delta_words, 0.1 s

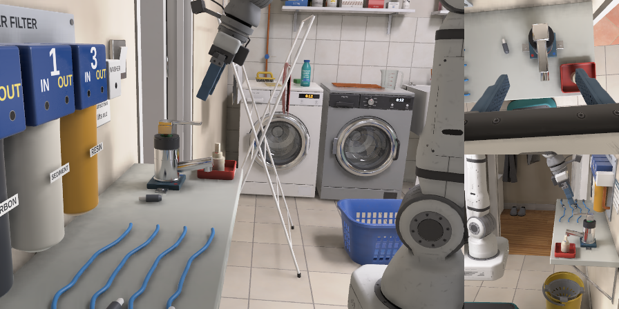R -50 102 911, -40 92 3, 7 0 100, 92. Camera 311, 1 25 97, 100 -3 0

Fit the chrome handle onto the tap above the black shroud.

R right 6 up 3 away 1 tipaway 0 open 18
